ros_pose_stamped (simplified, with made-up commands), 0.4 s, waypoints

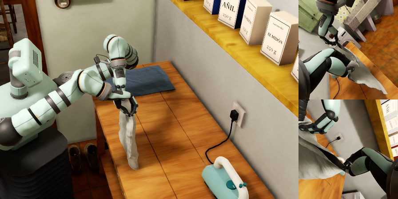R 569 156 1187, 37 9 -93, 49 83 28, 0, tips 14 35 103, 17 48 105, 4 46 104. L 444 231 1159, 1 -1 -100, -86 51 -1, 2, tips 14 -34 102, 17 -49 105, 4 -49 105. Camera 1198 -520 1924, -50 63 -59, 76 64 4
right_pose: {position: {x: 0.5688, y: 0.1561, z: 1.1869}, orientation: {x: 0.276, y: 0.942, z: 0.098, w: 0.166}}
right_gripper: {position: 0.0000}
right_thumb: {thumb_x: 0.0137, thumb_y: 0.0349, thumb_z: 0.1029}
right_index: {index_x: 0.0170, index_y: 0.0479, index_z: 0.1049}
right_middle: {middle_x: 0.0036, middle_y: 0.0458, middle_z: 0.1039}
left_pose: {position: {x: 0.4445, y: 0.2307, z: 1.1593}, orientation: {x: -0.495, y: 0.869, z: -0.005, w: 0.001}}
left_gripper: {position: 0.0023}
left_thumb: {thumb_x: 0.0141, thumb_y: -0.0344, thumb_z: 0.1025}
left_index: {index_x: 0.0168, index_y: -0.0493, index_z: 0.1051}
left_middle: {middle_x: 0.0041, middle_y: -0.0494, middle_z: 0.1047}

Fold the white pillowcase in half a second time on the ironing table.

right_pose: {position: {x: 0.5694, y: 0.1594, z: 1.1853}, orientation: {x: 0.275, y: 0.940, z: 0.104, w: 0.172}}
right_thumb: {thumb_x: 0.0137, thumb_y: 0.0397, thumb_z: 0.1010}
right_index: {index_x: 0.0168, index_y: 0.0426, index_z: 0.1031}
right_middle: {middle_x: 0.0036, middle_y: 0.0465, middle_z: 0.1038}
left_pose: {position: {x: 0.4436, y: 0.2322, z: 1.1555}, orientation: {x: -0.495, y: 0.869, z: -0.005, w: 0.001}}
left_gripper: {position: 0.0000}
left_thumb: {thumb_x: 0.0153, thumb_y: -0.0489, thumb_z: 0.0963}
left_index: {index_x: 0.0166, index_y: -0.0365, index_z: 0.1000}
left_middle: {middle_x: 0.0035, middle_y: -0.0443, middle_z: 0.1027}
